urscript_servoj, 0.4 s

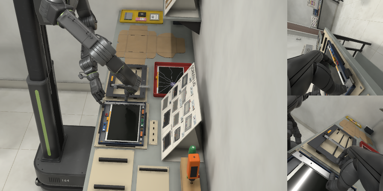R joints 69 39 -131 78 -27 30 80, 382 -180 55, -17 0 -98, 0 100 0, 16, tips 14 20 91, 14 59 92, 5 37 62, -8 34 56, -18 33 50. L joints 12 1 -86 80 -19 -39 0, 260 -196 48, 52 -3 -85, 0 100 -4, 35, tips 12 -7 105, 12 -71 105, 5 -37 62, -8 -34 54, -18 -33 49. Torso joints 925. Base. Camera 515 -1709 1340, -2 77 -64, 100 4 2
servoj([1.2045, 0.6735, -2.2813, 1.3600, -0.4752, 0.5211, 1.3967]) # right
rq_move(206) # right
set_thumb([0.014, 0.020, 0.091]) # right
set_index([0.014, 0.059, 0.092]) # right
set_middle([0.005, 0.037, 0.062]) # right
set_ring([-0.008, 0.034, 0.056]) # right
set_little([-0.018, 0.033, 0.050]) # right
servoj([0.2173, 0.0199, -1.4935, 1.4010, -0.3389, -0.6869, 0.0084]) # left
rq_move(146) # left
set_thumb([0.012, -0.007, 0.105]) # left
set_index([0.012, -0.071, 0.105]) # left
set_middle([0.005, -0.037, 0.062]) # left
set_ring([-0.008, -0.034, 0.054]) # left
set_little([-0.018, -0.033, 0.049]) # left
set_torso([0.925])
set_base([0.000, 0.000, 0.0000])

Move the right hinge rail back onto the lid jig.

rq_move(204) # right
set_thumb([0.014, 0.019, 0.091]) # right
set_index([0.014, 0.059, 0.091]) # right
set_middle([0.005, 0.037, 0.063]) # right
set_little([-0.018, 0.033, 0.051]) # right
servoj([0.2259, 0.0325, -1.4957, 1.4603, -0.3131, -0.7327, -0.0137]) # left
set_ring([-0.008, -0.034, 0.056]) # left
set_base([0.000, 0.000, -0.0001])
